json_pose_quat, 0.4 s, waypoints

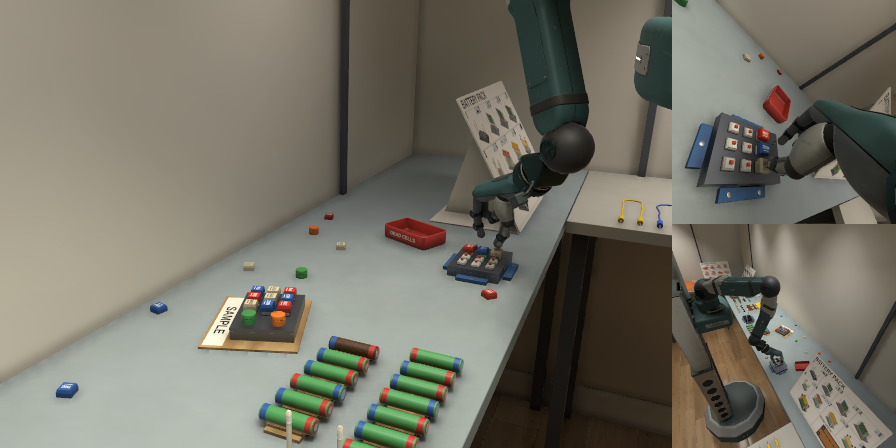R 346 -245 57, 6 -24 -97, 85 -50 17, 13, tips 15 27 124, 16 66 126, 7 44 74. Base. Camera 163 833 426, 39 -87 -31, -91 -41 1
{"arm": {"position": [0.346, -0.245, 0.057], "rotation": [0.118, 0.867, 0.483, -0.033], "gripper": 0.013, "thumb": [0.015, 0.027, 0.124], "index": [0.016, 0.066, 0.126], "middle": [0.007, 0.044, 0.074]}, "base": [0.000, 0.000, 0.000]}

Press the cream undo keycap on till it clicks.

{"arm": {"position": [0.346, -0.246, 0.051], "rotation": [0.119, 0.866, 0.484, -0.034], "index": [0.015, 0.067, 0.126], "middle": [0.006, 0.044, 0.073]}}
